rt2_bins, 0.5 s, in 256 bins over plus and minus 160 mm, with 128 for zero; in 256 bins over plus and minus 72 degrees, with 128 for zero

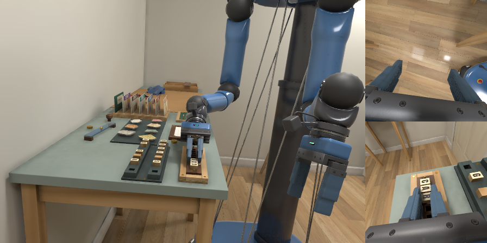R 470 112 46, 44 71 -55, 85 -53 0, 21. L 428 460 86, 32 9 -94, -45 -87 -23, 94. Base. Camera 896 736 348, -50 -83 -25, -86 50 7

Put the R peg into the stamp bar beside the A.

0 128 128 137 128 128 128 158 128 128 128 128 128 128 0 128 128 128
